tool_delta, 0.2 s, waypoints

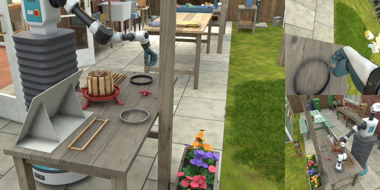R 36 636 2021, -12 96 -24, 72 25 64, 16, tips 15 31 124, 21 62 125, 4 63 126, -13 63 122, -28 65 109. Base. Camera 1509, 0 40 92, 100 1 0

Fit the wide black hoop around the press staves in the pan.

R523505517501484468501t500500500i500499500m500500500r500500500l500500500 B500500501
